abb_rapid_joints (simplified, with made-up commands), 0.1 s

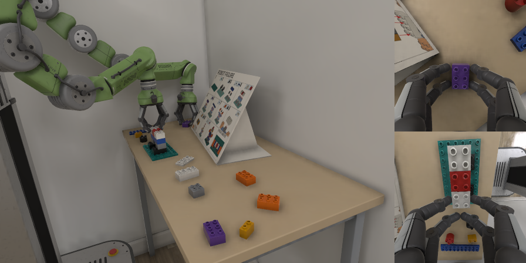R joints -35 -17 51 75 127 139 -18, 389 18 82, 0 0 -100, -100 0 0, 31, tips 18 -21 146, 18 26 146, -18 7 145, -18 -8 145. L joints 5 41 -3 50 147 118 89, 592 216 19, -14 -13 -98, -69 72 0, 36, tips 19 26 146, 18 -26 146, -18 -25 146, -18 24 146. Torso joints 727. Base. Camera 199 -948 363, 34 89 -31, 92 -38 -8
T_ROB_R: MoveAbsJ [-35.3,-17.2,50.9,74.8,126.5,138.8,-18.1], v10, fine, tool0;
T_ROB_R: g_MoveTo 30.9;
T_ROB_R: Set_thumb [17.9,-21.3,145.5];
T_ROB_R: Set_index [18.4,25.6,146.1];
T_ROB_R: Set_middle [-18.4,7.5,145.2];
T_ROB_R: Set_ring [-18.4,-7.9,145.2];
T_ROB_L: MoveAbsJ [5.2,41.4,-3.4,49.6,146.7,118.0,88.9], v10, fine, tool0;
T_ROB_L: g_MoveTo 35.6;
T_ROB_L: Set_thumb [18.6,25.7,146.2];
T_ROB_L: Set_index [18.4,-25.9,146.2];
T_ROB_L: Set_middle [-18.4,-25.0,146.4];
T_ROB_L: Set_ring [-18.4,24.0,146.4];
Set_torso [726.6];
Set_base [0.0,0.0,0.0];

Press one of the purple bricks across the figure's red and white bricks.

T_ROB_R: MoveAbsJ [-35.4,-17.7,52.6,74.5,125.2,140.6,-19.4], v80, fine, tool0;
T_ROB_R: g_MoveTo 56.0;
T_ROB_R: Set_thumb [17.9,-38.3,145.5];
T_ROB_R: Set_index [18.4,38.6,146.1];
T_ROB_R: Set_middle [-18.4,31.4,146.2];
T_ROB_R: Set_ring [-18.4,-31.9,146.2];
T_ROB_L: MoveAbsJ [5.2,41.5,-3.6,49.4,146.8,117.7,89.0], v20, fine, tool0;
T_ROB_L: g_MoveTo 28.5;
T_ROB_L: Set_thumb [18.6,21.7,146.2];
T_ROB_L: Set_index [18.4,-21.9,146.2];
T_ROB_L: Set_middle [-18.4,-20.0,146.4];
T_ROB_L: Set_ring [-18.4,20.0,146.4];
